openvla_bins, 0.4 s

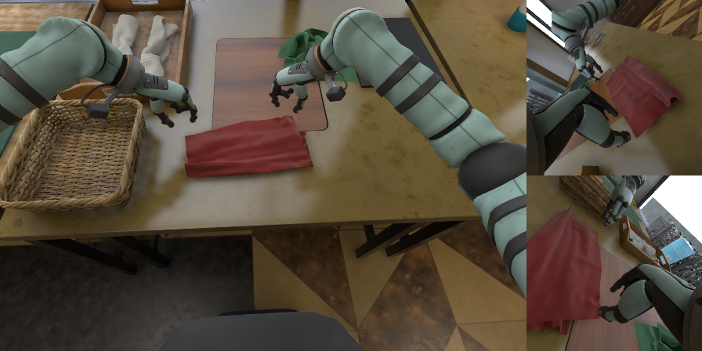R 52 -155 574, -1 49 87, -92 -34 18, 19, tips 13 18 104, 13 61 106, 5 37 62. L -171 -114 537, 3 48 88, -96 24 -10, 20, tips 13 -17 105, 13 -62 105, 5 -37 62. Base. Head -3 46. Camera 482, 1 -48 -88

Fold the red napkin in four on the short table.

124 130 133 129 101 78 59 128 128 128 128 128 128 128 128 128 134 131 138 128 127 130 60 128 128 128 128 128 128 128 128 128 128 128 128 128 128
